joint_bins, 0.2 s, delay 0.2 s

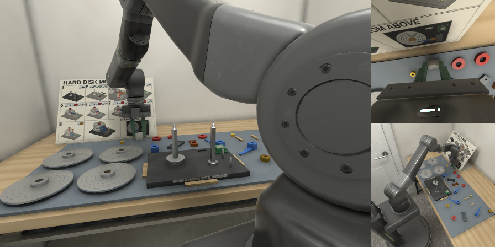R joints -15 67 45 0 67 28, 746 114 39, 0 -1 -100, -23 -97 1, 29. Torso joints 476. Base. Camera -23 175 261, 92 -32 -24, -34 -94 -3

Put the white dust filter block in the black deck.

131 112 153 129 117 122 48 128 128 128 128
